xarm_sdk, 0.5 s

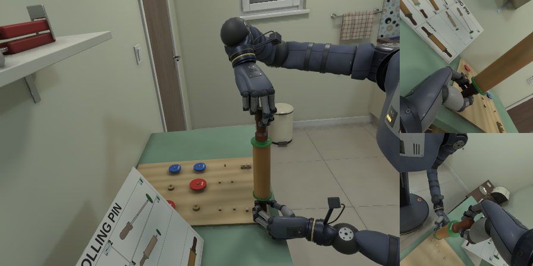R 437 15 338, 0 0 -100, -44 90 0, 18, tips 15 30 124, 24 63 125, 6 64 125, -9 40 61, -21 40 55. L 436 18 62, 56 -82 -5, -83 -56 -2, 18, tips 16 -29 124, 24 -62 125, 6 -62 125, -10 -43 56, -22 -42 50. Base. Camera 447 639 629, 21 -87 -45, -98 -17 -11
right.set_servo_cartesian([436.5, 15.3, 338.1, -179.7, 0.1, -154.0])
right.set_gripper_position(164)
right.move_thumb(14.5, 30.1, 124.0)
right.move_index(23.8, 63.3, 125.3)
right.move_middle(6.3, 63.7, 124.8)
right.move_ring(-9.4, 40.0, 60.7)
right.move_little(-20.9, 39.7, 54.6)
left.set_servo_cartesian([435.7, 18.5, 61.6, -156.9, -86.6, -78.8])
left.set_gripper_position(163)
left.move_thumb(15.7, -28.5, 123.7)
left.move_index(23.8, -61.7, 125.0)
left.move_middle(6.0, -62.0, 125.4)
left.move_ring(-10.4, -43.1, 55.6)
left.move_little(-22.2, -41.9, 50.4)
base.move(0.0, 0.0, 0.0)

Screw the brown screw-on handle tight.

right.set_servo_cartesian([437.6, 15.0, 337.9, -179.9, 0.4, -208.4])
right.set_gripper_position(26)
right.move_thumb(16.5, 43.3, 120.9)
right.move_index(22.7, 57.0, 124.0)
right.move_middle(5.6, 57.1, 122.8)
right.move_ring(-10.4, 40.9, 57.2)
right.move_little(-21.0, 40.8, 51.5)
left.set_servo_cartesian([436.0, 18.4, 59.1, -159.9, -86.3, -75.7])
left.set_gripper_position(30)
left.move_thumb(13.8, -45.1, 118.5)
left.move_index(23.2, -54.2, 123.1)
left.move_middle(5.5, -52.2, 121.4)
left.move_ring(-10.6, -43.4, 55.5)
left.move_little(-21.8, -41.9, 50.3)
